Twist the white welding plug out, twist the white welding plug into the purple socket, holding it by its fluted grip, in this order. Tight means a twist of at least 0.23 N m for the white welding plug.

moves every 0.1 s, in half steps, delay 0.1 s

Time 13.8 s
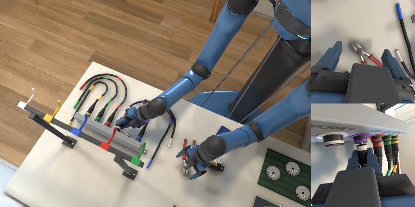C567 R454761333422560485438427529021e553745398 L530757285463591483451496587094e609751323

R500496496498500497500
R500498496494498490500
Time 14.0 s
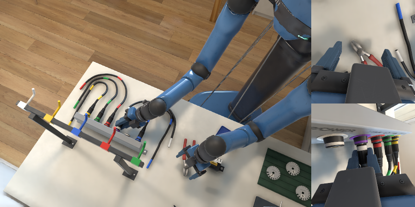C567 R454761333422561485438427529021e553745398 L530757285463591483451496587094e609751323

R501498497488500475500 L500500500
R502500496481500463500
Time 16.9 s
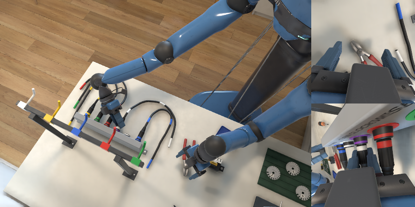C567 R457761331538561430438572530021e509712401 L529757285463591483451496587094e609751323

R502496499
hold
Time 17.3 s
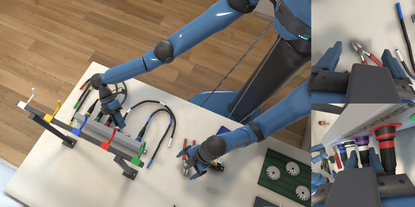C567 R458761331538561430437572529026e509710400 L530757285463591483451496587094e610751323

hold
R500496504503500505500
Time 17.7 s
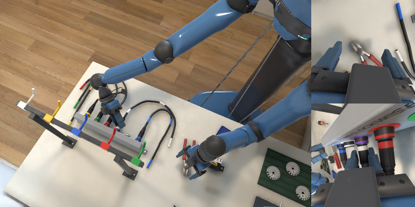C567 R457761331537562431436571530026e509712400 L530757285463591483451496587094e609751323

R491474524511502523500
R489462532510502524540
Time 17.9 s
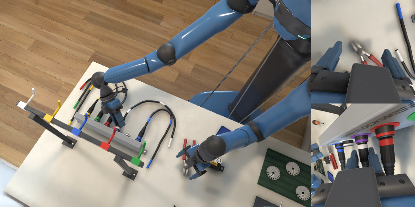C567 R456759333530569434430563533026e514719402 L530757285463591483451496587094e609751323

R490454538507502524540
R493454539504502519540
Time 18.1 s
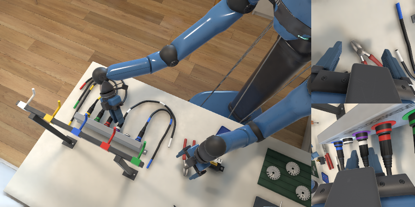C567 R455755336524572436425556535026e515721403 L530757285463591483451496587094e609751323

R498460532502502515540
R498470524502502511540
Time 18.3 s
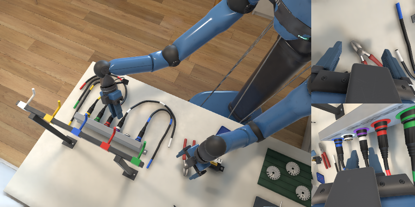C567 R454749341517576437421549537034e518725405 L530757285463591483451496587094e609751323

R498480517501500506529
R498488508
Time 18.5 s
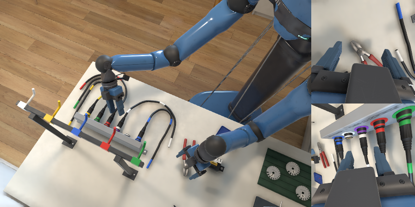C567 R454746344513577437420545538063e518726406 L530757285463591483451496587094e609751323

hold
hold
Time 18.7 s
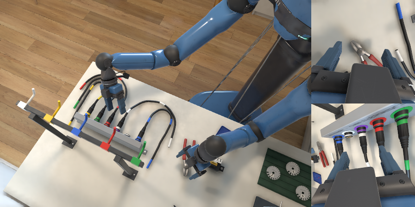C567 R454745345513577437419545538070e518725406 L530757285463591483451496587094e609751323

hold
hold
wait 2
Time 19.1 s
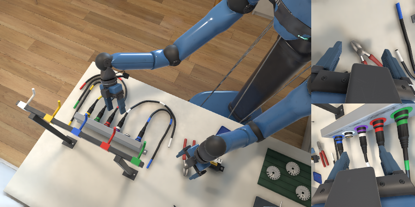C567 R454745344513577437419545538070e518725406 L530757285463591483451496587094e609751323

hold
hold
hold
R501498502
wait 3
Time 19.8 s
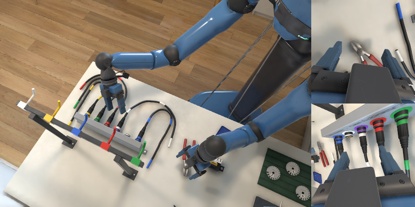C567 R454745345513577437419545538070e518725406 L530757285463591483451496587094e609751323

hold
hold
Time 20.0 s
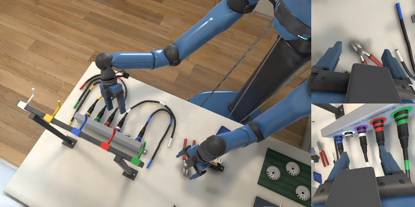C567 R454745345513577437419545538070e518725406 L530757285463591483451496587094e609751323

hold
hold
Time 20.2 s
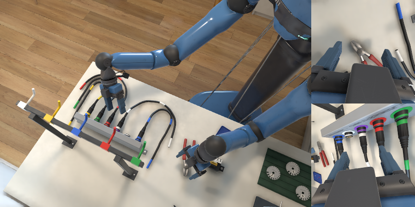C567 R454745345513577437419545538070e518725406 L530757285463591483451496587094e609751323

done
